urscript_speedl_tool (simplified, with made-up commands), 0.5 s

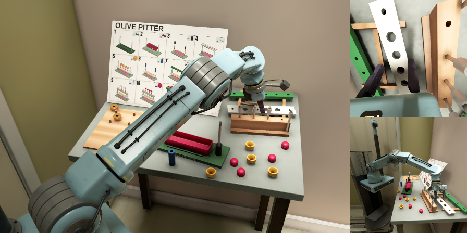R 280 692 914, 34 94 -3, -9 0 -100, 54. Base. Camera 736, -2 62 79, 100 3 0

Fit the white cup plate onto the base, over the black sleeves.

speedl(in_tool([-0.008, -0.006, 0.022, 0.00, 0.00, 0.00]), a=5)
rq_move(63)
set_base([0.000, 0.000, 0.000])
